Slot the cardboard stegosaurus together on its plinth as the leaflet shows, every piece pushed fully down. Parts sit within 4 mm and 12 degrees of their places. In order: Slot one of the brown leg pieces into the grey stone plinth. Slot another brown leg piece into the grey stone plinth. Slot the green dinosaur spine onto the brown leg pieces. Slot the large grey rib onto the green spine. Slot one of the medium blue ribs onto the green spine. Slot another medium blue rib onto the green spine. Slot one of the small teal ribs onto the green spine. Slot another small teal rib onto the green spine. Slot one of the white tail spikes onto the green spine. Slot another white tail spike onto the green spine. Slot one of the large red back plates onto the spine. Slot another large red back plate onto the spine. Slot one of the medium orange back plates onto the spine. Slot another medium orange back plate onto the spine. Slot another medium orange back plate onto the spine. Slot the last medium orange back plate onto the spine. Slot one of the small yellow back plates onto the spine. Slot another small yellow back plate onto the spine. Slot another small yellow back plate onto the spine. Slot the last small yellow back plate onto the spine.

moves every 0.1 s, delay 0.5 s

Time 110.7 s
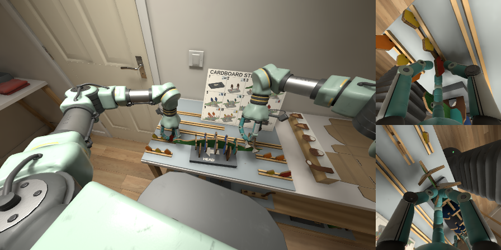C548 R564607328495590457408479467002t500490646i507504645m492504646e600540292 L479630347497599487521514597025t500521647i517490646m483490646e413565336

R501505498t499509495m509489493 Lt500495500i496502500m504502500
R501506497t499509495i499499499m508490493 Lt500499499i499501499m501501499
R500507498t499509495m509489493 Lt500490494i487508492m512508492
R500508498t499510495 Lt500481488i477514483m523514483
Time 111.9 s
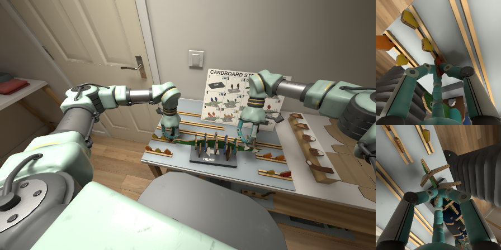C548 R564612329494587451410474466003t500490646i507504645m492505646e597544295 L479630347497599486521514597001t500511645i505495643m495495643e414565336

R500498498t500506497i499500500m505494496 L501490498i477518479m523518479
Rt500499500i499500500m501500500 L502480498
Rt500498500i501501500m499501500 L506464496501499500500
Rt500497500i503501500m498501500 L512453493t500474483i478519479m522519479
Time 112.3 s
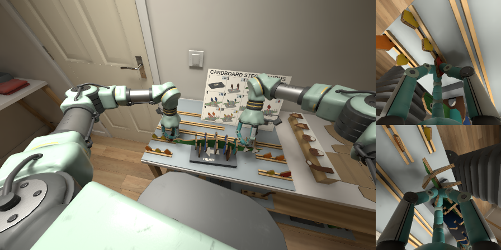C548 R564615329494587451410474466003t500490646i507504645m492505646e597545295 L479630347497599486521514597001t500510645i505495643m495495643e414565336

Rt500497500i504502500m497501500 L522447489502498500500
Rt500493500i507504501m492504500 L531447484502498501500
Ri507504501 L539451481502497500500
R501497498t500495500 L545456477502497500500
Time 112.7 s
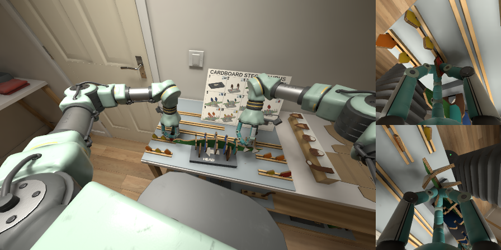C548 R564615329494587451410474466005t500489646i507505645m491506646e597545295 L480626347497599486521514597001t500510645i505495643m495495643e414564336

R500489498i504502501 L549462475503497500500
R501480498 L551466474503497500500
R505473494500499500500 L553471473503497500500
R512472489501498500500 L555474472503496499500t500474482i479520480m521519480
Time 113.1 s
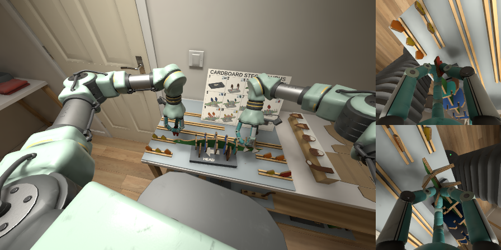C548 R564615329494587451410474466015t500484646i512507645m487508646e597545295 L487610344497599488519512597001t500511645i505495643m495495643e418556339

R523476481504492501500 L556479472
R533482474508487503500 L555484472502497499500
R537489470510482504500e544489465 L549492475502498500500
R537493470512480504500 L540499479
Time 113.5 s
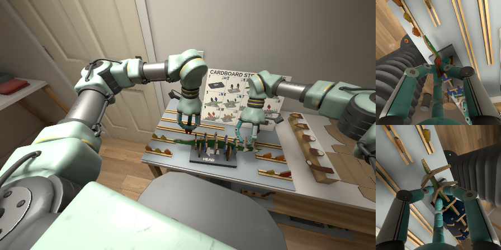C548 R564612328494587451410474466024t500480646i517510646m483510646e597544295 L503597336498600491515509598001t500511645i505495643m495495643e433549343

R534496472512479504500 L526506487
R533497473512479504500 L512511493
R532499473512479504500 L502510498i480520480m520520480
R532501474512479504500
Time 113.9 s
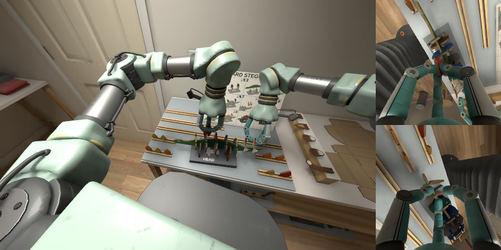C548 R572604323497590456414475456024t500480646i517510647m483510646e604537289 L522591327498600494512506599001t500511645i505495643m495495643e453545344

R532504474512478504500 L498501499500500499500
R531508474512478504500
R530513474512479504500 Lt500473481i481520481m519520481
R528518476512479504500
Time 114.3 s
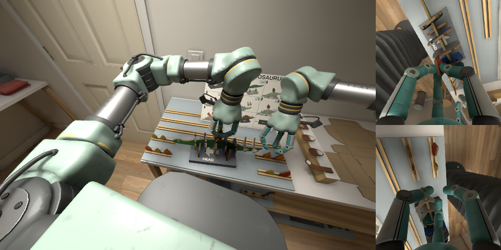C548 R584604314502595469429479433024t500480646i517510647m483510646e618534276 L530593323498600495511505599001t500511645i505495643m495495643e464545344

R524527479512480504500
R520536484511480503500
R512544489508485502500
R506546494505490501500
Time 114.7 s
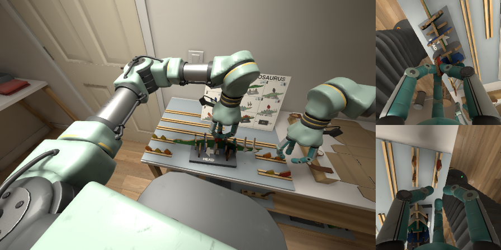C548 R595606306503599483449487415024t500480646i517510647m483510646e630534260 L530594323499600495511505599001t500511645i505495643m495495643e464547344

R501540497
R499529499
R499516500501500500500 Li482521482m518520482
L499498499
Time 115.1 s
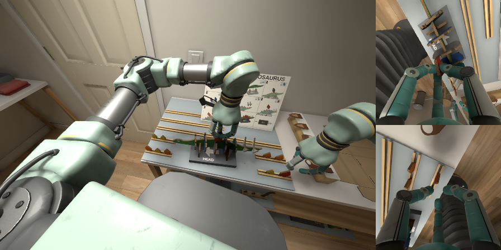C548 R603616300501600497471498404024t500480646i517510647m483510646e638541244 L530594323499600495511505599001t500511645i505495643m495495643e464547344

R499500499
hold
hold
hold
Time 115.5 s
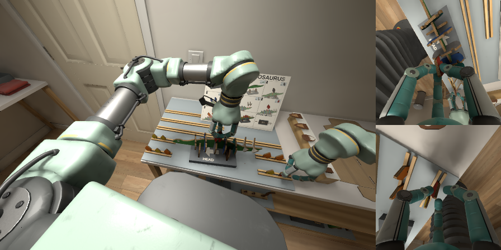C548 R604629299500600500477500403024t500480646i517510647m483510646e639549241 L530594323499600495511505599001t500511645i505495643m495495643e464547344

hold
R498498500 L498499500t500473480i483521482m517520483
R497498501 L497500500
hold
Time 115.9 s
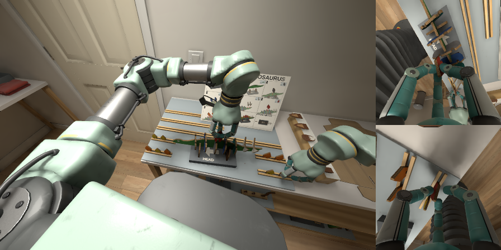C548 R604630299500600501477501403024t500480646i517510647m483510646e639550241 L530594323499600495511505599001t500511645i506495644m495495643e464547344

Lt500475483i474516476m525516477
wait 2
R498499500t500504500i496498500m504497500 L498500498502500499500t500475484
R498499500499500500500 L497502498504500499500i475517477
Rt500504500i496498500 L497505498
R498498500t500504500i495498500m504498500 L498506498
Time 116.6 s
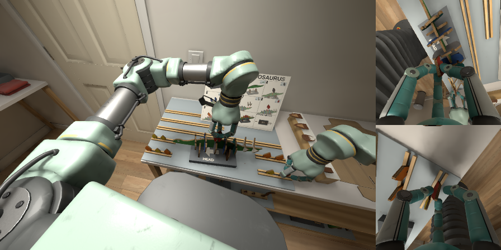C548 R604630300500600501477501403024t500480646i517510647m483510646e639550242 L530594324499600495511505599001t500511645i506495644m495495643e463547344

Rt500504500i496498500m504498500 L499507499
Rt500504500i495497500m504498500 L499507499
Rt500501500i499499499m501499499 L498508499
Rt500510495i487492492m513492492 L498509499
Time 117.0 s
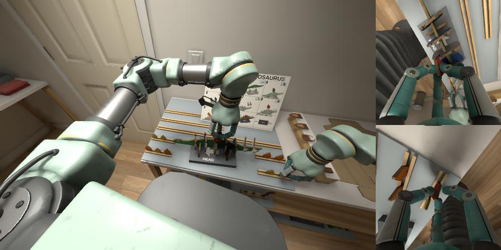C548 R604630300500600501477501403019t500483646i515508647m485509647e639550242 L530595324499600497511503599001t500511645i505495643m495495643e463547344

Rt500519488i476486481m523486482 L498510499
Rt500524484i473483477m527484478 L499511499
Rt500524484i477484480m523484481 L499510499
Rt500525483i476483478m524483479 L499510499
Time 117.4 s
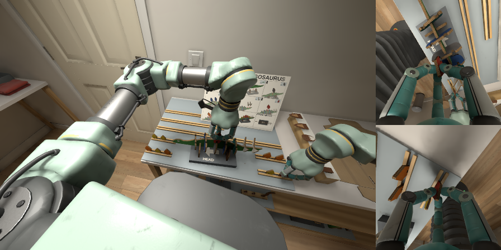C548 R604630300500600500477500403011t500487647i511507647m489507647e639550243 L530597323500600499511501599001t500511645i505495643m495495643e463549344

Rt500525483m526483477
Ri476482478m526483476 L498503499
hold
Ri473483475
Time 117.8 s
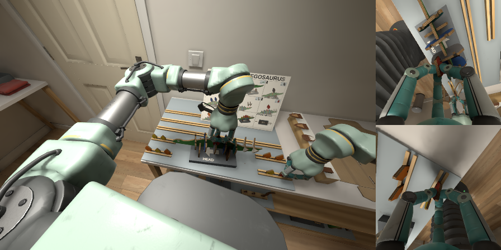C548 R604630300500600500477500403002t500489645i505505644m494505644e639550243 L529601323499600498511502599001t500511645i505495643m495495643e463551344

hold
Lt500481489i480513484m520513484
L499498500t500493497i493505496m507505496
Lt500501500i501500500m499500500
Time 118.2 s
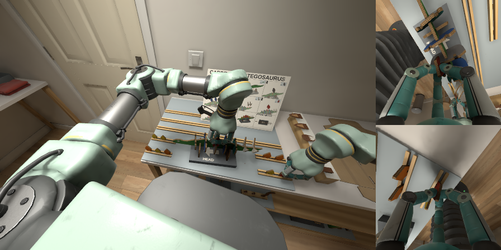C548 R604630300500600500477500403001t500489645i505505644m495505643e639550242 L529604323499600498511502599001t500511645i505495643m495495643e463553344

Lt500502500i502499500m498499500
R499497499 Lt500503499i502499499m498499499
R499490499 Lt500503499i503498500m497498500
R498479500 Lt500505500i507497501m493497501
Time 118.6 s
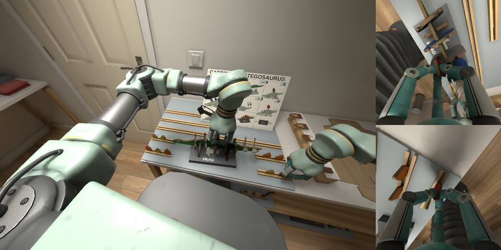C548 R604630300500600500477500403001t500489645i505505644m495505643e639550242 L529604323499600498511502599001t500511645i505495643m495495643e463553344

R493463502 Lt500505501i508497502m492497502
R487450504500499500500 L498497499i507498502m493498502
R477443509 L498490498m496499502
R468443513500498500500e488468524 L498481498m497499501
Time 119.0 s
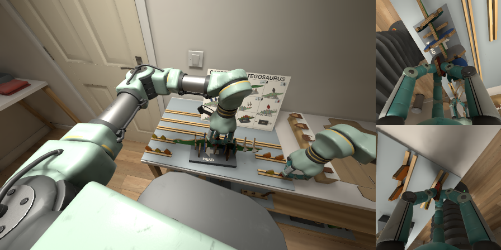C548 R604630300500600500477500403001t500489645i505505644m495505643e639550242 L529604323499600499511502599007t500514646i507494644m493494644e463553344

R459448518 L495472499i502499501
R453454520501498499500 L489469500m499500501
R448460522501498499500 L476473501e480488502
R445466523 L463482502500501500500e466495503
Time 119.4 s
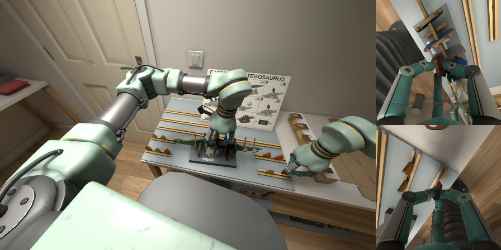C548 R602620300500600500477500403001t500489645i505505644m495505643e639545242 L529604323499600498511502599020t500519646i515491645m485491645e463553344

R442470525500498500500 L450495502500502500500
R440474525500498500500 L441506503500503500500
R439478526501498500500 L438516503500503500500
R439482526501498500500 L438523503501503500500
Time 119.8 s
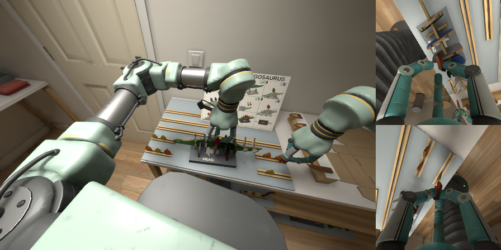C548 R591603306500600501479501402001t500489645i505505644m495505643e634535251 L528596323500600499511501599024t500520646i517490646m483490646e462548344

R438486526501498500500 L441528503501503500500
R438490526501498500500 L443532502501503501500
R439495526501498500500 L447536502500503501500
R442500525 L450540502500503501500
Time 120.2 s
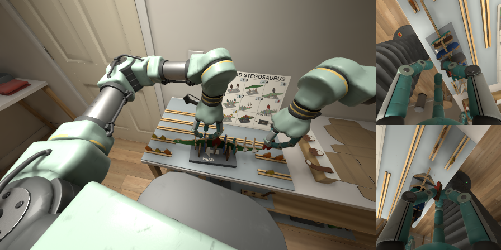C548 R572592314501600501481501402001t500489645i505505644m495505643e624528267 L514593324500600499513501599024t500520646i517490647m483490647e448547345

R450507521501499500500 L455545502500503500500
R461512516 L462548501
R476516509 L474548500501502500500
R489516504 L486544499
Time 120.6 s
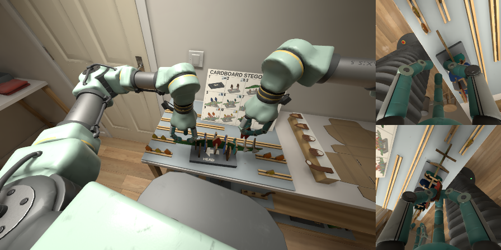C548 R552587323501600502484502401001t500489645i505505644m495505643e609524282 L494602325500600500516500599024t500520646i517490647m483490647e427553342

R498512500 L495534499
L499524499
L500513499
hold
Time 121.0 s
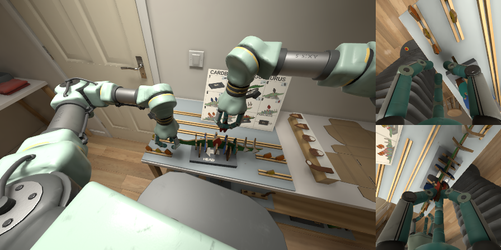C548 R534589331502600502485502401001t500489645i505505644m495505643e593525293 L479617326500600499520501598024t500520646i518490647m483490647e409560334

hold
R500499499
hold
hold
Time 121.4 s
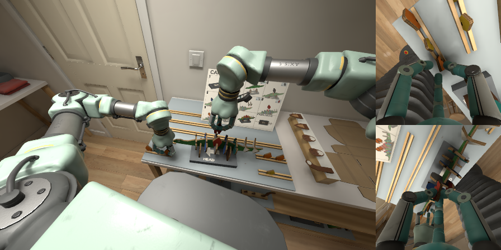C548 R531594333501600503485503401001t500489645i505505644m495505643e591528295 L475630327500600500521500598024t500520646i518490647m483490647e405567331

hold
R501499498 L502498498
R502499497 L503498498
hold
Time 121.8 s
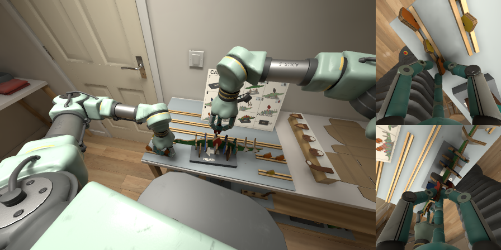C548 R531594333501600503485503401001t500489645i505505644m495505643e591528295 L475632327500600500521500598024t500520646i518490647m483490647e405568331

hold
hold
R501499499
hold
R501500499499499500500 Lt500496500i496503500m505503500
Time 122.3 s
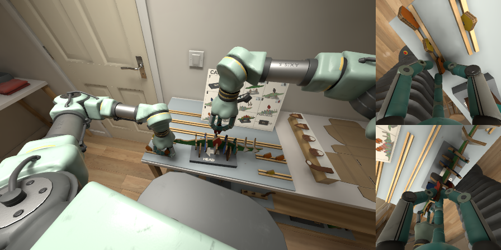C548 R531594333501600503485503401001t500489645i505505644m495505643e591528295 L475632327500600500521500598024t500520646i518490647m483490647e405568331

R501502500498498501500 L501499499500499500500
R502504501497497501500 L501499500499499500500t500496501i496503500m505503500
R502505501497497501500 Lt500496501i495503500m506503500
R501505499 Lt500495500i495502500
R500506498 Lt500494500i495502500
R500507498 Lt500492496i491505495m510506494
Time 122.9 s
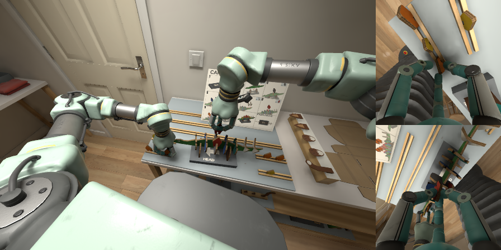C548 R531594333501600503485503401001t500489645i505505644m495505643e591528295 L475632327500600500521500598023t500519646i517490647m483490647e406568331

R501509498 Lt500485491i482511487m519512486
R501509499 Lt500483489i481513485m521514483
R501510499 Lt500484491i486511490m515512489
R500510499 Lt500482490i485512489m516513488
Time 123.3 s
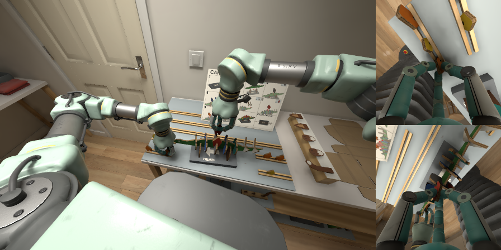C548 R532596333500600499488499401001t500489645i505505644m495505643e591530296 L475632327500600499520501598011t500514647i512493647m490494647e406568331

R500510498 Lt500480488i482513486m519515485
R500509498 Lt500480489
R501506498 Lt500481489i483513487m518515485
Li484513487m517515486
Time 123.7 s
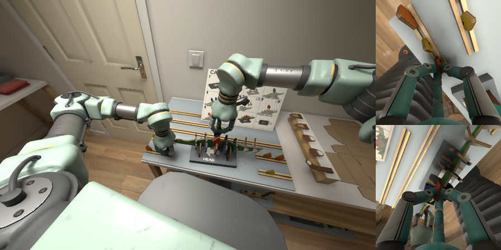C548 R532599333500600499489499401001t500489645i505505644m495505643e591532296 L475632327500600499520501598002t500511646i506495644m495495645e406568331

Lt500482490i485513488m516514487
hold
hold
Rt500517490i481488486m518488486 Li486512489m515514488
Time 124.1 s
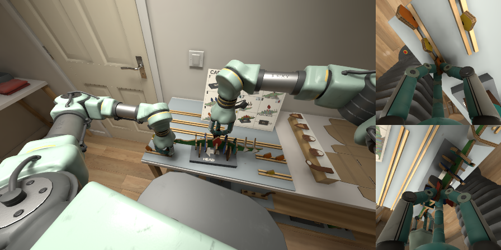C548 R532603333500600499488499401001t500489645i505505644m495505643e591534297 L475632327500600499520501598002t500511646i506495644m495495645e406568331

R500498499t500504498i495497497m505497497
Rt500499500i501500500m499500500
Rt500498500i502501500m498501500 Lt500482490i487513490m514515488
Rt500497500i503501500m497501500
Rt500496499i506503500m495503500 L500497499
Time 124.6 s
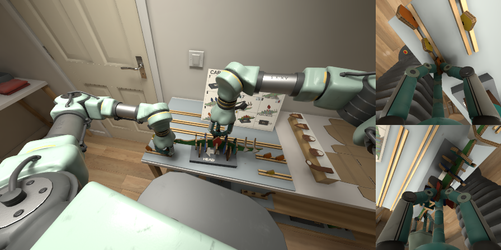C548 R532603333500600499488499401001t500489645i505505644m495505643e591535297 L475632327500600499520501598002t500512646i506495644m495495645e406568331

R501499498t500494500i507503501m493503501 L500490499t500482490i488512490m513515489
R501497498t500496501i507503502m493503502 L502481499t500483490i489512491m512514490
R501490498i506502502m494502502 L508466498
R502482497t500499501 L516455498500498500500i490511492m511514490
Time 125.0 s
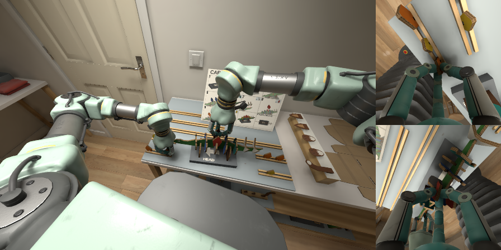C548 R532603333500600499488499401006t500486646i507506644m493506644e591535297 L475632327500600499520501598002t500512646i506495644m495495645e406568331

R507475497 L526449497500497501500
R516474495 L536449497500495501500
R533479493 L544453496500495501500t500484492i485509490m516510489
R549486490500501500500 L550456496500495500500
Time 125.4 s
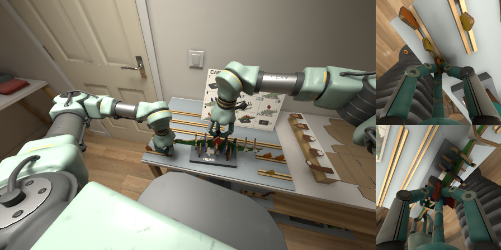C548 R532603333500600499488499401018t500481646i513509645m487509645e591535297 L475630327500600499520501598002t500512646i506496645m495496645e406567331

R562495488500502500500 L553461496500495500500
R567501486500502500500 L556464496500495500500t500485492i486510490m515511489
R568506486500502500500 L556469496501495500500t500486492i487509490m514511489
R568510486500502500500 L555474495501496500500t500487493i488509491m513510490
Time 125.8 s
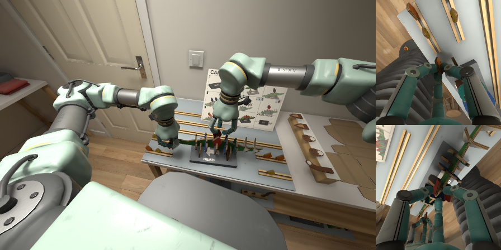C548 R534597333500600499488499401023t500480647i517510646m484510646e593530295 L482614327500600500517501599002t500512646i506496645m494496645e414560337

R567513486500502500500 L549483495500497500500i488508492
R566517487500503500500 L541492496500498500500m513510491
R565520487 L527503498
R563524488500502499500 L514509499
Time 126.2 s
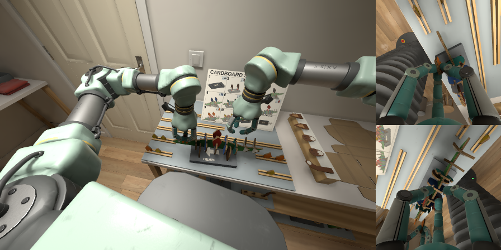C548 R551594329500600499487499401024t500480647i517510646m483510646e606528286 L499601326499600499511501599002t500512647i506495645m495495645e433552343

R561529488500502499500 L503509499
R557534489500503499500 L499505499
R552540489
R545546491
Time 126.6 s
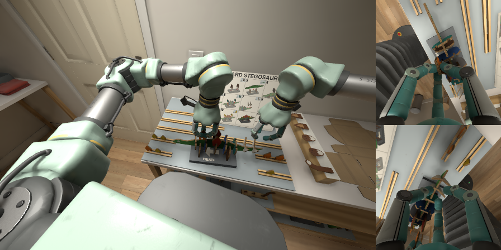C548 R574598325499600499484499401024t500480647i517510646m483510646e620531273 L516594325499600499507501600002t500512647i506495645m495495645e451548345

R532549493500501500500
R519547496 Lt500488493i489508492m512510491
R506538498
R501527499
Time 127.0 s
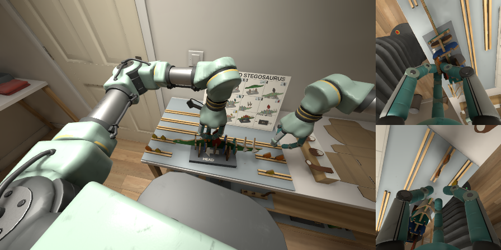C548 R595608321500600499482499402024t500480647i517510646m483510646e630537261 L520597324499600500506500600002t500512647i506495645m495495645e455549345

R498515499 Lt500486493i488508491m513510490
Lt500484492i486509490m515510489
Lt500484491i485510489m516511488
hold
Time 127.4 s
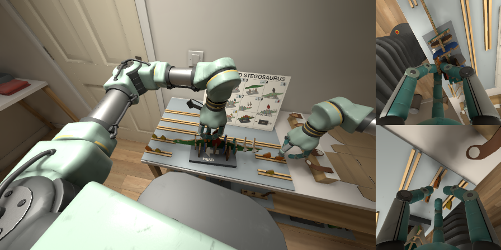C548 R608624319499600499480499402024t500480647i517510646m483510646e633546256 L520597325499600500506500600002t500512647i506495645m495495645e454549345

R499498499
hold
hold
R498498500 L498499500
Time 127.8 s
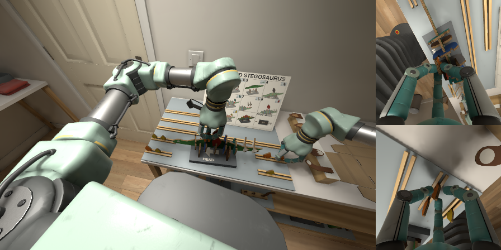C548 R609632319500600499480499402024t500480647i517510646m483510646e633551257 L520597325499600500506500600002t500512646i506495644m495495645e454549345

R497497500 L497499500
hold
L497499499
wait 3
R499499499501500499500t500505500i497498500m503498500 L498500499503498498500
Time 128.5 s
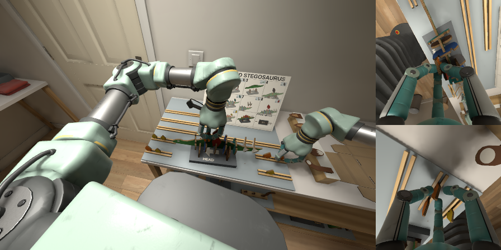C548 R608632319500600499480499402024t500480647i517510646m483510646e633551257 L520597325499600500506500600002t500512646i506495644m495495645e454549345

R498499500 L498500498506496497500
Rt500505500i496498500 L498502498506496497500
Rt500505500i496498500m503498500 L499503498
Rt500505500i496498500m503498500 L499505499
Rt500504500i496497500 L499505499
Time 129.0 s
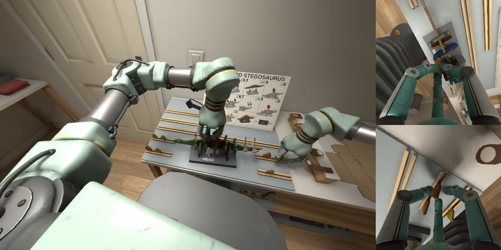C548 R608632319500600499480499402024t500480647i517510646m483510646e633550257 L519597325499600500506500600002t500512646i506495644m495495645e454549345

Rt500501500i498498500m499500500 L499506499
Rt500510494i488492492m512493493 L499507499
Rt500520487i477486482m523486483 L499509499
Rt500524484i474484478m527483478 L499509499
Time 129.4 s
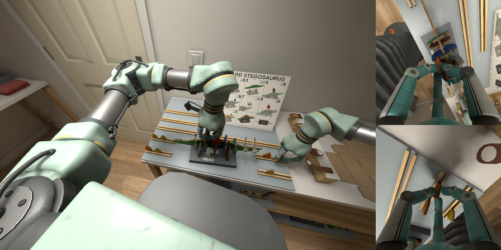C548 R608632319500600500480500402015t500486647i513508646m486508646e633551257 L519598325502600506503494600002t500512646i506495644m495495645e453550345

Rt500524484i479484481m521484482 L498510499
Rt500525483i478482480m522483481 L498510499
Rt500526482i477482479 L498511499
Rm522482480 L499510499
